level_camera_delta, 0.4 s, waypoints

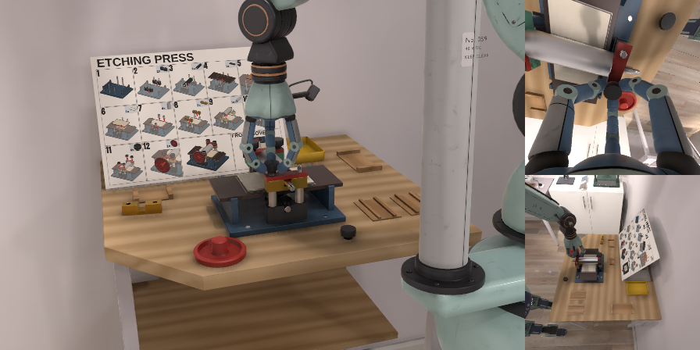R 8 356 965, 1 100 0, 2 0 -100, 22, tips 0 -18 146, 17 10 146, -17 10 146. Base. Camera 482, -1 36 93, 100 2 0

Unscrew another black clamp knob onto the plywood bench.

R500498500499416501505t500497500i503501500m497502500 B500500500
